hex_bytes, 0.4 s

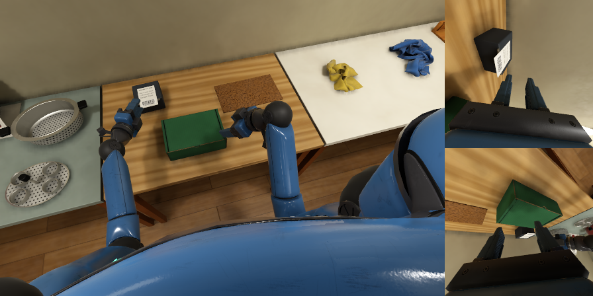R 26 624 410, -53 77 36, -57 0 -82, 64. L -327 650 519, 10 21 97, 2 -98 21, 30. Base. Camera 803, 0 89 46, 100 0 0

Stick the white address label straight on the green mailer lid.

91A7FC95880080080050B80264C862800800800ADD800800800
